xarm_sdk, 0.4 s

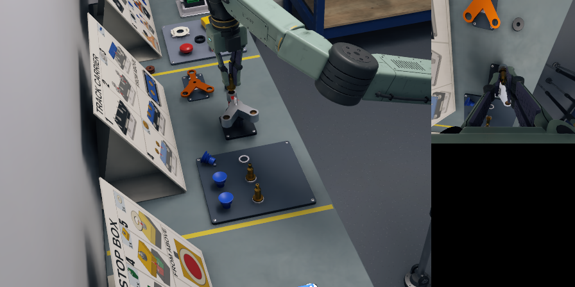R 710 -241 111, 0 0 -100, -98 -17 0, 11. Camera 929 915 923, -11 -75 -66, -97 21 -8
arm.set_servo_cartesian([710.5, -241.2, 110.6, 180.0, 0.0, -80.0])
arm.set_gripper_position(79)

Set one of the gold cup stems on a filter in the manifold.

arm.set_servo_cartesian([710.5, -241.4, 97.5, 179.9, 0.0, -80.0])
arm.set_gripper_position(3)
